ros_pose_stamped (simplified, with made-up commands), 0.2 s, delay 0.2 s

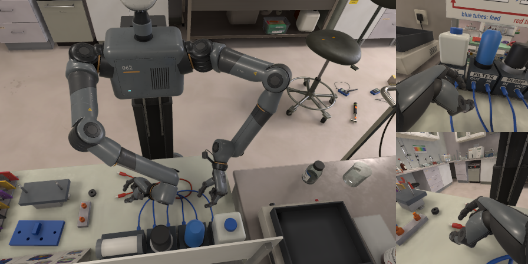R 416 -125 906, 11 -67 -73, -99 -16 0, 19, tips 26 20 124, 26 72 125, 6 40 65, -13 38 59. L 499 190 951, 27 -61 -74, -91 -41 0, 19, tips 26 -20 124, 26 -72 125, 6 -40 65, -13 -38 59. Base. Camera 918 36 1937, -61 14 -78, 15 99 6
right_pose: {position: {x: 0.4156, y: -0.1249, z: 0.9057}, orientation: {x: 0.710, y: -0.603, z: 0.277, w: 0.238}}
right_gripper: {position: 0.0192}
right_thumb: {thumb_x: 0.0259, thumb_y: 0.0204, thumb_z: 0.1241}
right_index: {index_x: 0.0258, index_y: 0.0719, index_z: 0.1247}
right_middle: {middle_x: 0.0056, middle_y: 0.0402, middle_z: 0.0646}
right_ring: {ring_x: -0.0130, ring_y: 0.0377, ring_z: 0.0590}
left_pose: {position: {x: 0.4989, y: 0.1895, z: 0.9510}, orientation: {x: 0.783, y: -0.508, z: 0.301, w: 0.196}}
left_gripper: {position: 0.0192}
left_thumb: {thumb_x: 0.0255, thumb_y: -0.0202, thumb_z: 0.1240}
left_index: {index_x: 0.0258, index_y: -0.0718, index_z: 0.1249}
left_middle: {middle_x: 0.0056, middle_y: -0.0400, middle_z: 0.0649}
left_ring: {ring_x: -0.0130, ring_y: -0.0376, ring_z: 0.0590}
base: {forward: 0.0000, left: 0.0000, turn_left: 0.000}

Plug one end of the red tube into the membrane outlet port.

right_pose: {position: {x: 0.4082, y: -0.1310, z: 0.9007}, orientation: {x: 0.701, y: -0.612, z: 0.277, w: 0.238}}
right_gripper: {position: 0.0191}
right_thumb: {thumb_x: 0.0260, thumb_y: 0.0205, thumb_z: 0.1240}
right_index: {index_x: 0.0261, index_y: 0.0715, index_z: 0.1251}
right_middle: {middle_x: 0.0056, middle_y: 0.0403, middle_z: 0.0645}
right_ring: {ring_x: -0.0127, ring_y: 0.0377, ring_z: 0.0589}
left_pose: {position: {x: 0.4986, y: 0.1895, z: 0.9511}, orientation: {x: 0.783, y: -0.508, z: 0.301, w: 0.196}}
left_gripper: {position: 0.0191}
left_thumb: {thumb_x: 0.0255, thumb_y: -0.0203, thumb_z: 0.1240}
left_index: {index_x: 0.0255, index_y: -0.0724, index_z: 0.1247}
left_middle: {middle_x: 0.0056, middle_y: -0.0400, middle_z: 0.0648}
left_ring: {ring_x: -0.0127, ring_y: -0.0376, ring_z: 0.0598}
